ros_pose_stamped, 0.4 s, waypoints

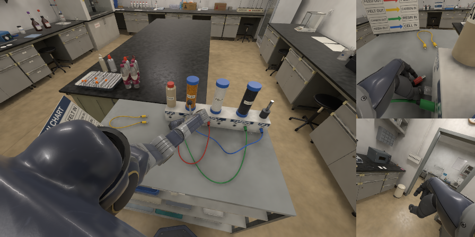R 198 -541 261, -11 -53 -84, -56 -66 50, 15, tips 15 26 124, 15 69 126, 7 43 74, -10 40 66, -22 39 59. L 537 438 15, 28 47 -84, 86 -52 0, 15, tips 15 -25 125, 15 -68 126, 7 -44 74, -10 -40 66, -21 -39 59. Base. Head 39 46. Camera 96 50 693, 54 44 -72, 63 -78 0
right_pose: {position: {x: 0.1977, y: -0.5412, z: 0.2610}, orientation: {x: 0.912, y: -0.296, z: 0.030, w: 0.283}}
right_gripper: {position: 0.0153}
right_thumb: {thumb_x: 0.0151, thumb_y: 0.0256, thumb_z: 0.1241}
right_index: {index_x: 0.0151, index_y: 0.0686, index_z: 0.1257}
right_middle: {middle_x: 0.0066, middle_y: 0.0433, middle_z: 0.0737}
right_ring: {ring_x: -0.0098, ring_y: 0.0404, ring_z: 0.0660}
right_little: {little_x: -0.0215, little_y: 0.0393, little_z: 0.0594}
left_pose: {position: {x: 0.5369, y: 0.4380, z: 0.0150}, orientation: {x: -0.835, y: -0.471, z: -0.248, w: 0.141}}
left_gripper: {position: 0.0153}
left_thumb: {thumb_x: 0.0151, thumb_y: -0.0255, thumb_z: 0.1245}
left_index: {index_x: 0.0151, index_y: -0.0679, index_z: 0.1256}
left_middle: {middle_x: 0.0067, middle_y: -0.0437, middle_z: 0.0744}
left_ring: {ring_x: -0.0098, ring_y: -0.0401, ring_z: 0.0658}
left_little: {little_x: -0.0213, little_y: -0.0389, little_z: 0.0593}
base: {forward: 0.0000, left: 0.0000, turn_left: 0.000}
head: {pan: 0.679, tilt: 0.802}

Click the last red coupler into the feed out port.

right_pose: {position: {x: 0.1980, y: -0.5412, z: 0.2610}, orientation: {x: 0.912, y: -0.296, z: 0.031, w: 0.282}}
right_gripper: {position: 0.0151}
right_thumb: {thumb_x: 0.0142, thumb_y: 0.0255, thumb_z: 0.1239}
right_index: {index_x: 0.0149, index_y: 0.0691, index_z: 0.1255}
right_middle: {middle_x: 0.0057, middle_y: 0.0436, middle_z: 0.0730}
right_ring: {ring_x: -0.0099, ring_y: 0.0401, ring_z: 0.0652}
right_little: {little_x: -0.0215, little_y: 0.0388, little_z: 0.0597}
left_pose: {position: {x: 0.5369, y: 0.4382, z: 0.0144}, orientation: {x: -0.835, y: -0.471, z: -0.248, w: 0.141}}
left_gripper: {position: 0.0020}
left_thumb: {thumb_x: 0.0152, thumb_y: -0.0345, thumb_z: 0.1247}
left_index: {index_x: 0.0161, index_y: -0.0573, index_z: 0.1258}
left_middle: {middle_x: 0.0066, middle_y: -0.0436, middle_z: 0.0745}
left_ring: {ring_x: -0.0098, ring_y: -0.0402, ring_z: 0.0657}
left_little: {little_x: -0.0208, little_y: -0.0391, little_z: 0.0594}
base: {forward: -0.0001, left: 0.0000, turn_left: 0.000}
